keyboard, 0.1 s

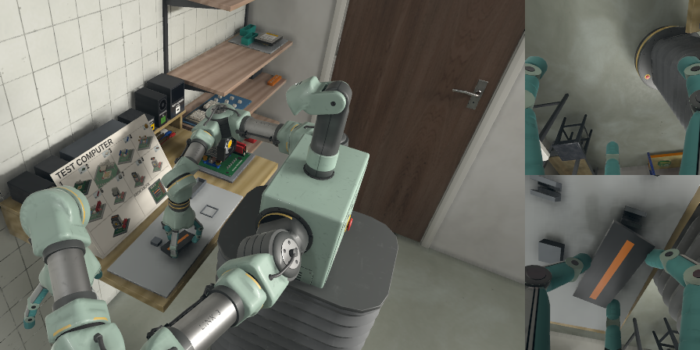R -138 963 896, 0 100 0, 81 0 -59, 70, tips 0 -35 148, 40 25 147, -40 24 147. L -256 705 472, 1 100 0, 9 0 100, 142, tips 0 82 147, 71 -41 147, -71 -41 147. Base. Camera 1011, 7 60 79, 99 -12 0

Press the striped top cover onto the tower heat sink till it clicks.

R> d4 r9 w22 q1 x15
